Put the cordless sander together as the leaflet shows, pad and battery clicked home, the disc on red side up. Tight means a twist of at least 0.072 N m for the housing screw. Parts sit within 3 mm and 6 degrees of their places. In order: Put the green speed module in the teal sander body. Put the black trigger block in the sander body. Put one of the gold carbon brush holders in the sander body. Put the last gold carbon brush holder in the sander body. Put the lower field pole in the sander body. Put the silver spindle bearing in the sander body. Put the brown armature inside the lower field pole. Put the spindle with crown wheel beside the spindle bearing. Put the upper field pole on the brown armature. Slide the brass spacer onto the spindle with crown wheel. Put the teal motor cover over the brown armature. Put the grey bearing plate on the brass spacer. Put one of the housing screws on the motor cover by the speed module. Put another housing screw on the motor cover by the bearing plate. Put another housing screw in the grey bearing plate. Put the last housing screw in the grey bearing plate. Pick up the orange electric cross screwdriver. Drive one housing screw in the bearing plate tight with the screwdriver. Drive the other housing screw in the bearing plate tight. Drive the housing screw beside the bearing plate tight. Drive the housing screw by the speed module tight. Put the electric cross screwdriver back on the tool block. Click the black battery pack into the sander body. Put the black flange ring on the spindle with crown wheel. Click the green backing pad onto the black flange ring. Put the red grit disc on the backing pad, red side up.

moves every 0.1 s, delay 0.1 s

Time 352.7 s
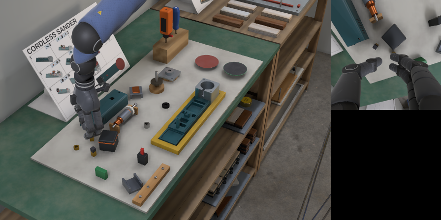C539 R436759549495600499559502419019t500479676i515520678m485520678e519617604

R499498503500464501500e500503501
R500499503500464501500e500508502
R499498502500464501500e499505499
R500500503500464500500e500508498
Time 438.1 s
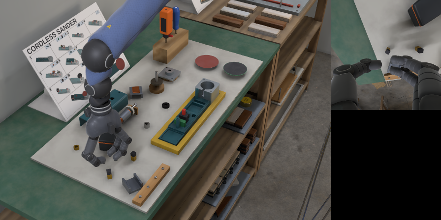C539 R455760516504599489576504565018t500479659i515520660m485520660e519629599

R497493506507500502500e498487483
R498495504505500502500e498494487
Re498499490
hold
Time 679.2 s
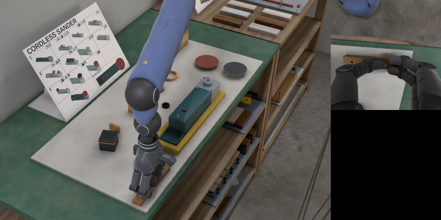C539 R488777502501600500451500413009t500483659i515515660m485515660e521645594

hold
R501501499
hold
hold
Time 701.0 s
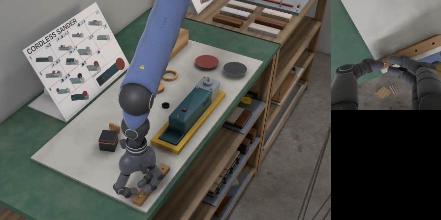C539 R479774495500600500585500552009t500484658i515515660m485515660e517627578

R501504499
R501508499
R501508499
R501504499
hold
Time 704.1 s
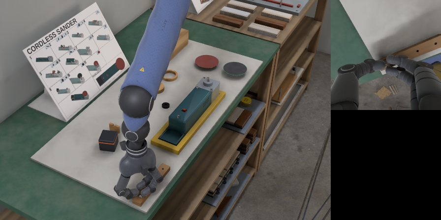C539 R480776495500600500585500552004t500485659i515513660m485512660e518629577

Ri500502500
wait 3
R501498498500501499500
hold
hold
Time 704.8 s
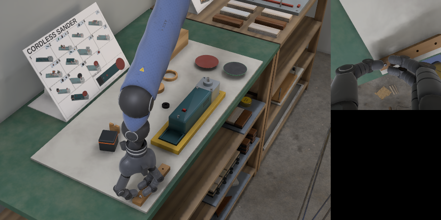C539 R480776495501600500586499551008t500483659i515515660m485514660e518629577

hold
R500502499501500501500
R500504499501499501500
R500504499
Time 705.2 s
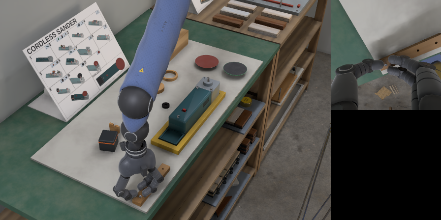C539 R480777495500600500586499552008t500483659i515515660m485514660e518630576

hold
R501500500
hold
hold
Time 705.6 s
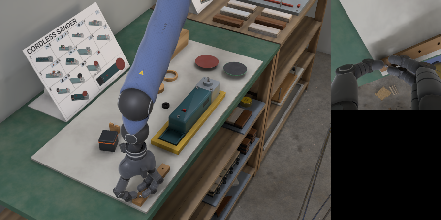C539 R479778495500600501585499552008t500483659i515515660m485514660e518630576

hold
R501497499
R501495499
R501497499
R501500499
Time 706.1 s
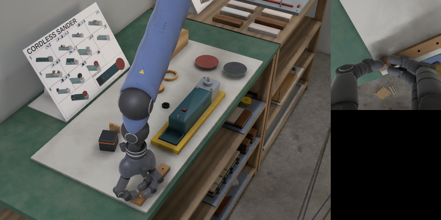C539 R479777495500600501585500552008t500483659i515515660m485514660e518629576

hold
R501500499
hold
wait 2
R501497500
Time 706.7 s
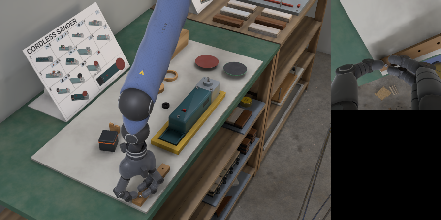C539 R480778495500600501585500552008t500483659i515515660m485514660e518630576

R501496500
R501498500
hold
R501501500
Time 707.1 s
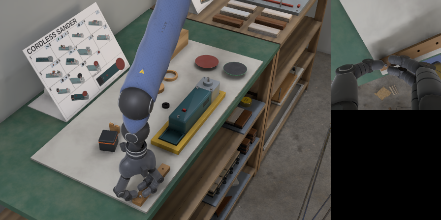C539 R480777495500600501585500552008t500483659i515515660m485514660e518630576

hold
R501500499
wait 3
Rt500506500i500495500m500495500
hold
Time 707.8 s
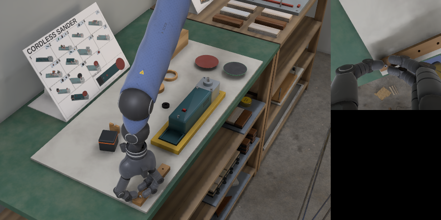C539 R480778495500600501585500552008t500483659i515515660m485514660e518630576

Ri500495500m500495500
Rt500499500i500495500m500499500
Rt500501498i500500499m500498498
Rt500503498i500500499m500497498
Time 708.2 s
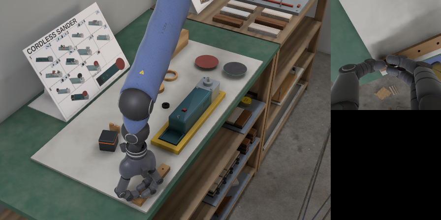C539 R480778495500600501585500552000t500487659i515508660m485511661e518630576

Rt500503498m500497498
Ri500499499m500496498
Ri500499500
R501498500
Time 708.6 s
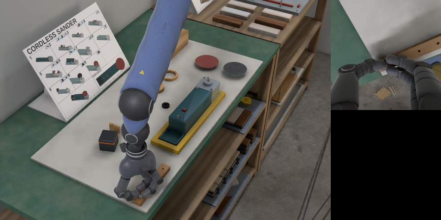C539 R480778495500600501585500552000t500488658i515509659m485511661e518630576

R501497500t500502499
R501496500i500501500m500497498
R501495499
R501495499
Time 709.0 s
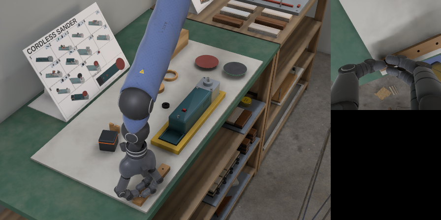C539 R480777495500600501585500552000t500488659i515508659m485511661e518629576

hold
hold
hold
R501485500
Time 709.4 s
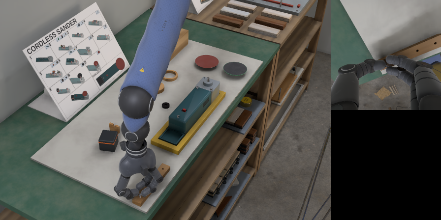C539 R480776495500600501585500552000t500488659i515509659m485512661e518629577

R502469501e498478506
R504453506t500501499e498465514
R508447513
R513450527502500501500
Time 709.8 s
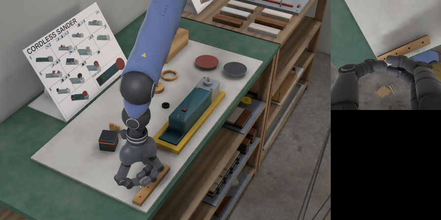C539 R481763497500600500585500552000t500488659i515509659m485511661e517620580

R518462540503500501500
R523479551504501501500
R525492556504501501500e507484543
R525499557505500502500
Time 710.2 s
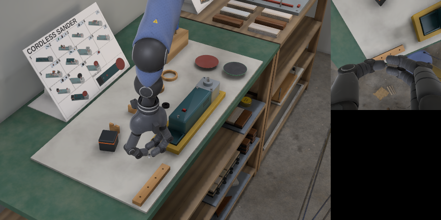C539 R488749514497600504586501552000t500488658i515509659m485511660e518606596

R525499557505500502500
R526499555505500502500
R526500556506500502500e510491535
R526499556506500503500e511489533
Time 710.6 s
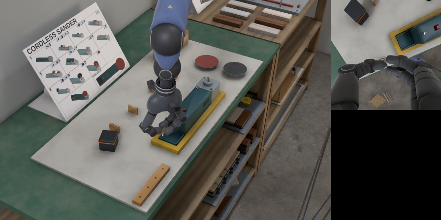C539 R498749538493599510586501552000t500488658i515509659m485511660e522601613

R525498556506500503500e513502539
R526499555507500502500e516513547
R526500557507500502500e517509544
R525500556506500503500e517499537
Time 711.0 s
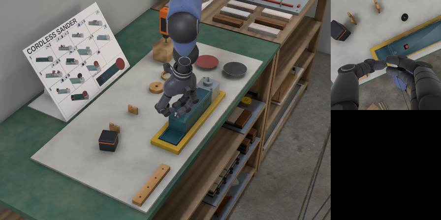C539 R508749562489598518585500552000t500488658i515509659m485511660e528601631

R525498556506500504500e517494533
R525499554506500503500e518495532
R526499555506501503500
R526499556506501503500
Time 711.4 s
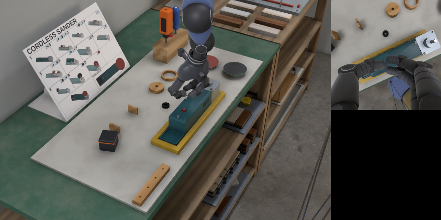C539 R519749589483595526585501552000t500488658i515509659m485511660e538599649

R526498556506500503500
R525499556506500502500e527497538
R525500556505500502500e529498537
R525506554505500502500e532503540
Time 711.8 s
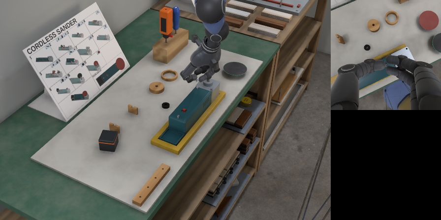C539 R529749614479592533585501552000t500488658i515509659m485511660e549597665

R524513550504500502500
R516518534e528525533
R508519516e519531523
R503512504501500500500e510522512
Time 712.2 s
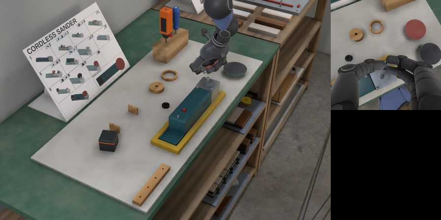C539 R536755629478591536585500552000t500488658i515509659m485511660e559602677

Re505511506
hold
hold
hold
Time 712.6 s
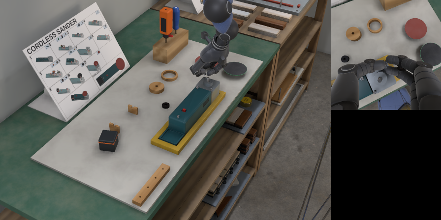C539 R536758629478591536585500552000t500488658i515509659m485511660e561607679

hold
R500500499
R500503498e506509506
R500504498e508515509
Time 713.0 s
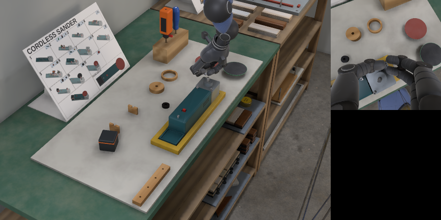C539 R536758629478591536585500552000t500488658i515509659m485511660e561608680

R501503498e509516510
R501501498e511515511
R501500498499500500500e513512513
R501500499497500499500e520510518
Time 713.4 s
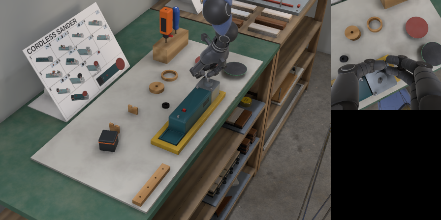C539 R536760629478591536585500552000t500488658i515509659m485511660e563613682

R501501499492500495500e538513531
R500499501487500492500e556516542
R499498503484500490500e560516542
R499501503483500490500
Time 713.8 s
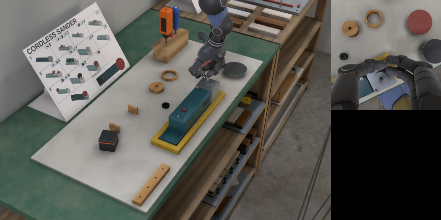C539 R536760629486596524585499552000t500488658i515509659m485511660e576618692

R497500503482500490500
R497499501483500492500
R498499500489500495500
hold
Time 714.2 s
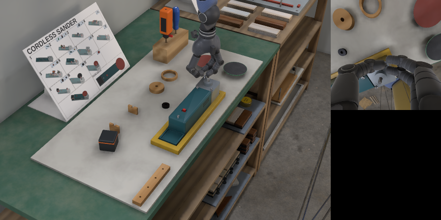C539 R535761630499600501585500552000t500488658i515509659m485511660e593620702

hold
hold
hold
hold
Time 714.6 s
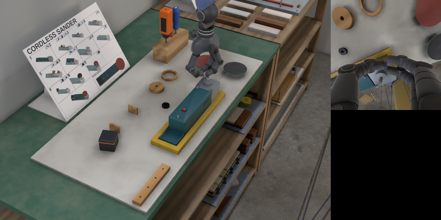C539 R535761630500600500585500552000t500488658i515509659m485511660e594620703

R502498499
R502498500
hold
R500499499
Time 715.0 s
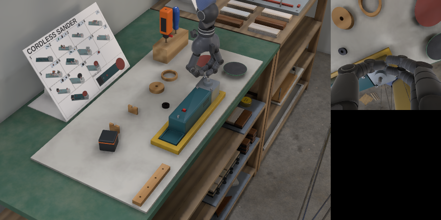C539 R535761631500600500586500552000t500488658i515509659m485511660e595620703

R499499498
R500498497
hold
R502498498
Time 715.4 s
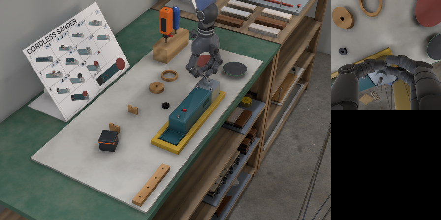C539 R535761630500600500585500552000t500488658i515509659m485511660e594620703

R502499499
R501500500
hold
R501500499
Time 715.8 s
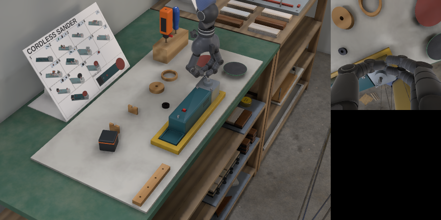C539 R535761630500600500585500552000t500488658i515509659m485511660e594621703

R501500498
R501500499
R500500499
hold
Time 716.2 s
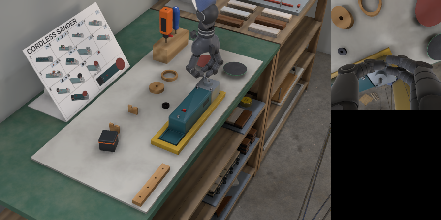C539 R535762630500600500585500552000t500488658i515509659m485511660e594621703

hold
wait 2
R501498498
hold
R501498498
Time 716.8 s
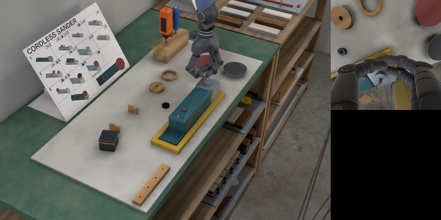C539 R535762630500600500585500552000t500487658i515509659m485511660e594621703

hold
hold
hold
Rm500498499
Rt500501500m500499500
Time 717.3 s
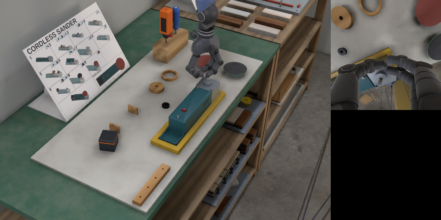C539 R535762630500600500585500552000t500487658i515509659m485511660e594621703

Rt500499500i500501500m500501500
Rt500497500i500503500m500503500
Rt500496500i500504500m500504500
R501498499t500496500i500505501m500504500
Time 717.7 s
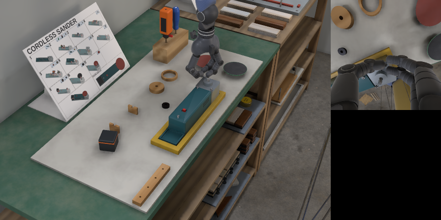C539 R535762630500600500585500552003t500486659i515511659m485513660e594621703

Ri500504501
hold
hold
Ri500501500
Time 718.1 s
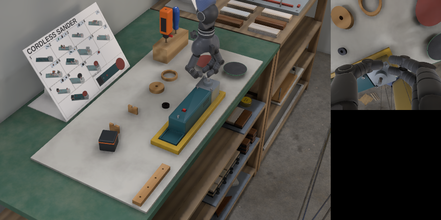C539 R535762630500600500585500552011t500482659i515516660m485516660e594621703

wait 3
R501496499
R501493499
R501490498
R501489498
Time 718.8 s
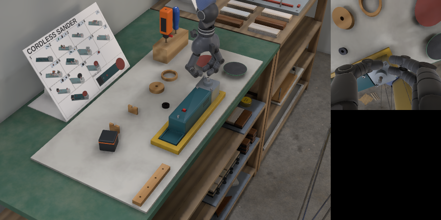C539 R535760630500600500586500552011t500482659i515516660m485516660e595620703

R501492498
R500496499
R500498499
hold
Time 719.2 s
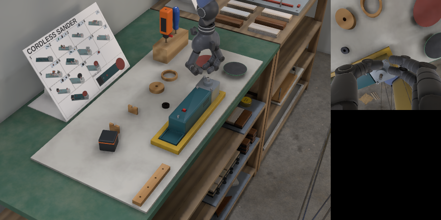C539 R535758630500600500586500552011t500482659i515516660m485516660e595619703

Ri500501501
Rt500491508i500509508m500509507
Rt500469520i500532519m500531519
Rt500443520i500551519m500551519
Rt500442510i500558510m500558510
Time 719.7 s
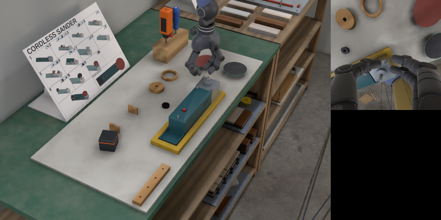C539 R535758630500600500585500552049t500463674i515535675m485535675e595619703

Rt500457499i500540501
Rt500478496i500524497m500524497
Rt500491497i500511497m500512497
hold
